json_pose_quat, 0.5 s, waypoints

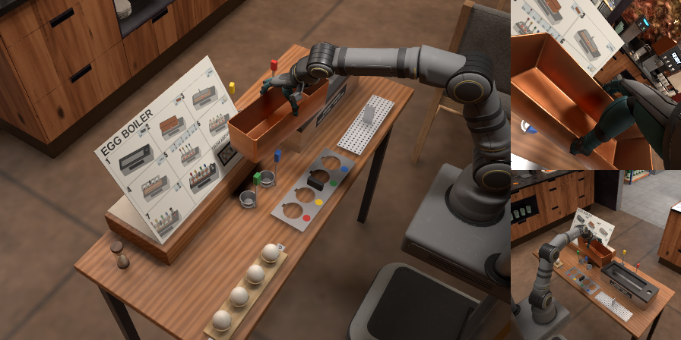R 593 103 275, 0 0 -100, 99 -17 0, 81, tips 12 -11 102, 18 96 99, 4 96 101. Base. Camera 108 962 1180, 35 -54 -77, -84 -54 -1
{"arm": {"position": [0.593, 0.103, 0.275], "rotation": [0.001, -0.764, -0.645, -0.001], "gripper": 0.081, "thumb": [0.012, -0.011, 0.102], "index": [0.018, 0.096, 0.099], "middle": [0.004, 0.096, 0.101]}, "base": [0.000, 0.000, 0.000]}

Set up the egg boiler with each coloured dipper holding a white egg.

{"arm": {"position": [0.593, 0.106, 0.277], "rotation": [-0.001, -0.764, -0.645, -0.001], "gripper": 0.080, "thumb": [0.013, 0.008, 0.105], "index": [0.018, 0.084, 0.103], "middle": [0.004, 0.085, 0.103]}}
